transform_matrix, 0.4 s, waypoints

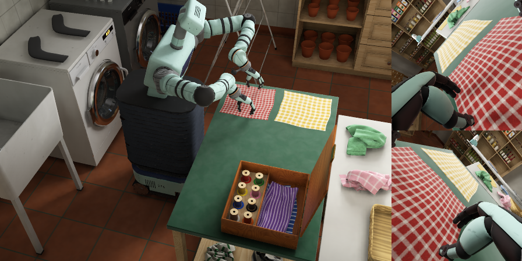R 502 -114 22, 1 1 -100, 100 0 1, 46, tips 13 10 105, 17 68 105, 3 68 106. L 502 91 22, 1 0 -100, -100 -1 -1, 46, tips 13 -10 105, 17 -68 105, 3 -69 106. Base. Camera 848 -1801 1550, -25 68 -69, 95 30 -5
right matrix: -0.003 1.000 0.005 0.502 1.000 0.003 0.007 -0.114 0.007 0.005 -1.000 0.022; gripper: 0.046; thumb: 0.013 0.010 0.105; index: 0.017 0.068 0.105; middle: 0.003 0.068 0.106
left matrix: 0.012 -1.000 0.013 0.502 -1.000 -0.012 -0.001 0.091 0.001 -0.013 -1.000 0.022; gripper: 0.046; thumb: 0.013 -0.010 0.105; index: 0.017 -0.068 0.105; middle: 0.003 -0.069 0.106
base: 0.000 0.000 0.000

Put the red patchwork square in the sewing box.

right matrix: 0.004 1.000 0.001 0.502 1.000 -0.004 0.005 -0.114 0.005 0.001 -1.000 0.014
left matrix: 0.002 -1.000 0.005 0.501 -1.000 -0.002 -0.003 0.091 0.003 -0.005 -1.000 0.015; index: 0.017 -0.069 0.105
